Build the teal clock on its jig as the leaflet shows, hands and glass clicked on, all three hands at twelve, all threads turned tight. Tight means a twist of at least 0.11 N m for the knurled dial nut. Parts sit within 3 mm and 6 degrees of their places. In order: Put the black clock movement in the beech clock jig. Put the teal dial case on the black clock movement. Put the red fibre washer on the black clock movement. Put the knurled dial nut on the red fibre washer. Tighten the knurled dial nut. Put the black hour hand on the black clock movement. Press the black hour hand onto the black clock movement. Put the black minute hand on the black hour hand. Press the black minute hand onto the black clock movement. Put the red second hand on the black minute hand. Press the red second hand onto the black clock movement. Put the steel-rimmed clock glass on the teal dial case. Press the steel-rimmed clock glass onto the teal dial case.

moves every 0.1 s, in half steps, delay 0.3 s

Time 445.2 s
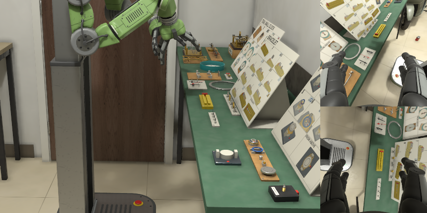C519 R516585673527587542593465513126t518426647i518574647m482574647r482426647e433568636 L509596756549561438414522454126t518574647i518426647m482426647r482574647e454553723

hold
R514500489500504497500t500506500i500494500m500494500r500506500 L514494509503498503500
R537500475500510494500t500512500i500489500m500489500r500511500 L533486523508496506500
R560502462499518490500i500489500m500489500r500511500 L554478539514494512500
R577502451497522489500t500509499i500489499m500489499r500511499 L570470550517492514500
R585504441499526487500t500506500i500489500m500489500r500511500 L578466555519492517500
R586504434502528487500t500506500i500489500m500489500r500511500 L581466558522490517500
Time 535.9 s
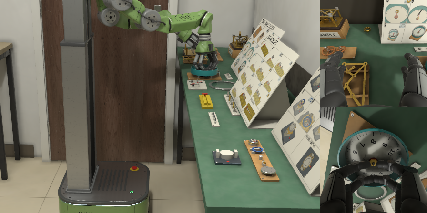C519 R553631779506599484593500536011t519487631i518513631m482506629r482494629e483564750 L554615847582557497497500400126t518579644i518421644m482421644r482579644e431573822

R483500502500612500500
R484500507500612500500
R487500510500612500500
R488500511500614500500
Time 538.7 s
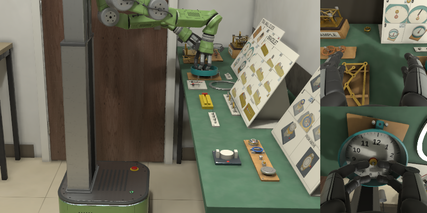C519 R547630781483598494533500406015t519485631i518515631m482514630r482485631e490554751 L554615847582557497497500400126t518579644i518421644m482421644r482579644e431573822

R510500490500388500500e483528500 Le500498500
R514498495500388500500
R514500497500388500500
R514498500500388500500
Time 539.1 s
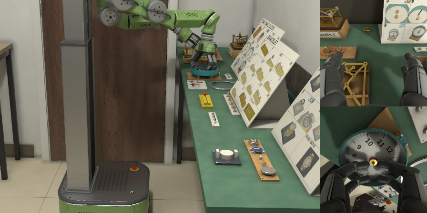C519 R549630779492599485589500455015t519485631i518515631m482514630r482485631e487558751 L554615847582557497497500400126t518579644i518421644m482421644r482579644e431572822

R513500502500388500500
R513498507501386499500
R510500510501386499500
R508500511500388500500
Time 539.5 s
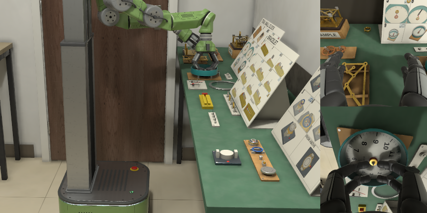C519 R553630779505599484594501534015t519485631i518515631m482514630r482485631e483563750 L554615847582557497497500400126t518579644i518421644m482421644r482579644e431572822

R505498511500388500500
R503498514501388499500
R498500516501388499500
R495500515500388500500
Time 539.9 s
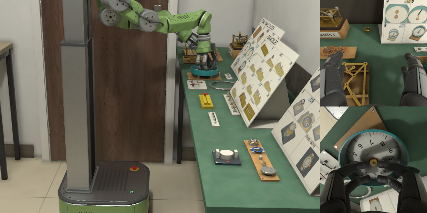C519 R556630781515599493539500592015t519485631i518515631m482514630r482485631e479567747 L554615847582557497497500400126t518579644i518421644m482421644r482579644e431572822

R494498514500388500500
R491498511501388499500
R487498510501388499500
R486500508500396500500
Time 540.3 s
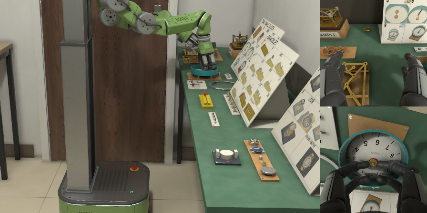C519 R556631785515599507460500592015t519485631i518515631m482514630r482485631e478568745 L554615847582557497497500400126t518579644i518421644m482421644r482579644e431572822

R486502505500408500500
R490504501500442500500
Rt500503500i500497500m500498501r500502500
R500498500501496499500t500505500i500494500m500496501r500505500
